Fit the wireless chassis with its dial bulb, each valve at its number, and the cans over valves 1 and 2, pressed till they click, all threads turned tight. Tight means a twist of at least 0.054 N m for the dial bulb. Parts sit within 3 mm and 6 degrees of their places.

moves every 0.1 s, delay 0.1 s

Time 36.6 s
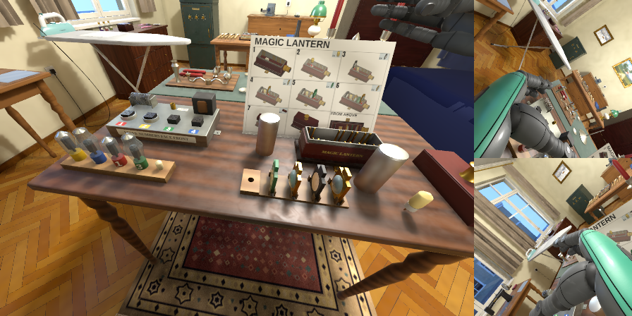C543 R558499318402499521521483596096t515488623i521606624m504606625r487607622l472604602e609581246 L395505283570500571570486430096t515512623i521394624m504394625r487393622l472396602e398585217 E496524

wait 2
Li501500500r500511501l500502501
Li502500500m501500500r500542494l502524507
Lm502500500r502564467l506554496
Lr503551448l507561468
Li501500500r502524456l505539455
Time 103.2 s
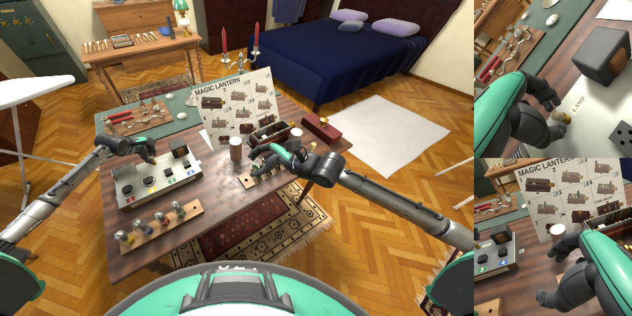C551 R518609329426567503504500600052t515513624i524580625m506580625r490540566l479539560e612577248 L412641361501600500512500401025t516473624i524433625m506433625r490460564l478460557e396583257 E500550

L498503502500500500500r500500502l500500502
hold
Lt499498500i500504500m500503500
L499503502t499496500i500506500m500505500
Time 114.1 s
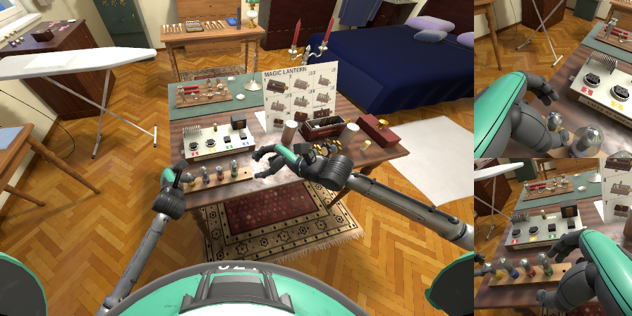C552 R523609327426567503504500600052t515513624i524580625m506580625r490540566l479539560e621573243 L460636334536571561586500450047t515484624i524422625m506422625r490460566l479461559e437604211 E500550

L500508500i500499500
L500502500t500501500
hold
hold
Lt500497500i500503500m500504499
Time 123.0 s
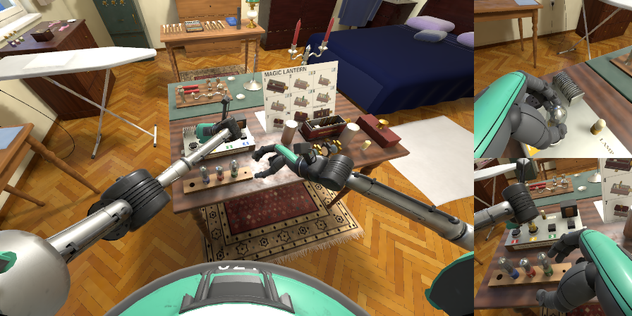C552 R523609326426567503504500600052t515513624i524580625m506580625r490540566l479539560e621573243 L474630386499575567600501501026t516475624i524434626m506433625r490457556l478458551e456581284 E500550

hold
Lt502494499r500501502l501501502
Li500502500
L500498500t502495499m500502499
Lt500498500i500501500m500501500l500499500
L500498500t500501500i500499500m500499500r500500499l500499499
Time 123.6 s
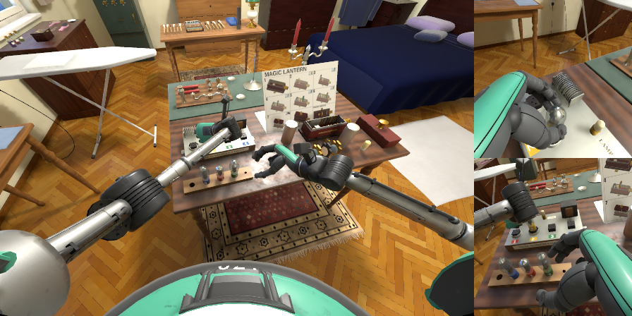C552 R523609326426567503504500600052t515513624i524580625m506580625r490540566l479539560e621573243 L474629386499574567600501501027t515475625i524434626m506433625r490458558l479459553e456581284 E500550

L500496499t500501500i500498500m500499500
L500495499t500502500i500498500m500498500
L500494499t500503500i500497500m500497500
L500492499t500505500i500494500m500494500r500500501l500501501
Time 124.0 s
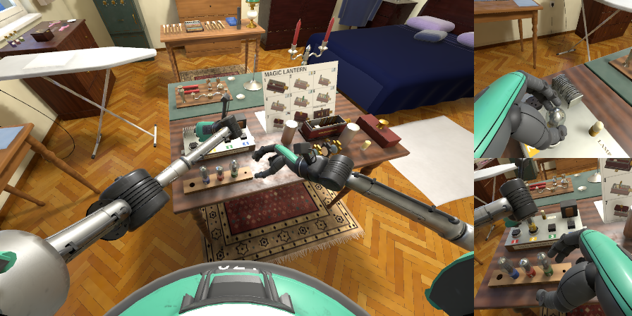C552 R523609326426567503504500600052t515513624i524580625m506580625r490540566l479539560e621573243 L474628386499574567600501501030t515477625i524433626m506431625r490458557l478458552e456581284 E500550

L499487498500501500500t500510500i500488500m500490500r500501504l500502504
L498483494500503500500t500508500m500491500l500501503
L497484481501509500500l500500503
L497488466501514499500r500500502l500500503e453522474
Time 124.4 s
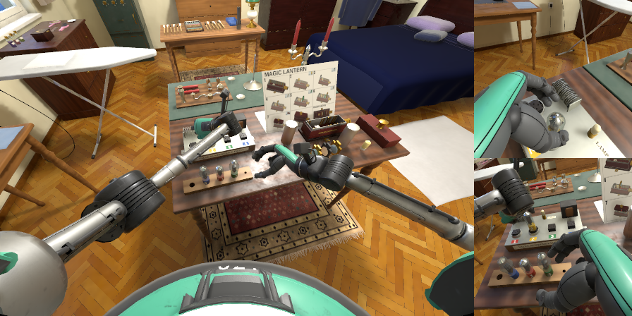C552 R523609326426567503504500600052t515513624i524580625m506580625r490540566l479539560e621573243 L474622385500574567600501499048t514485625i524422626m506422625r490459561l478460555e452582283 E500550

L496493453502519499500r500500502l500500502e441522464
L495496444503524499500l500500502e434516455
L496499438502527499500r500500502e432506450
L496499437502528500500l501500501e433494450
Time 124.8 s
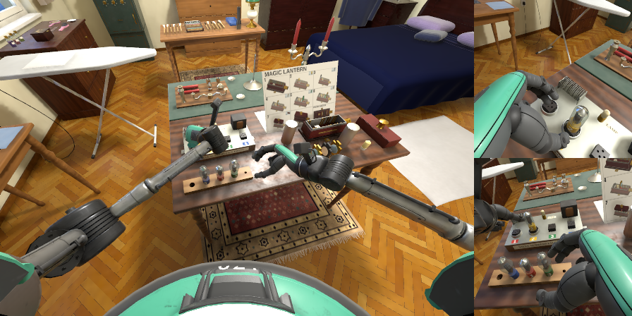C552 R523609326426567503504500600052t515513624i524580625m506580625r490540566l479539560e621573243 L474618367519572566596500472052t514487625i524420626m506420625r490459563l478460557e429591269 E500550

L498501442502526500500r500500502e441485456
L499504452501522499500e453480464
L500509469501515499500r500501501l500501501e470484476
L500516485r500501501
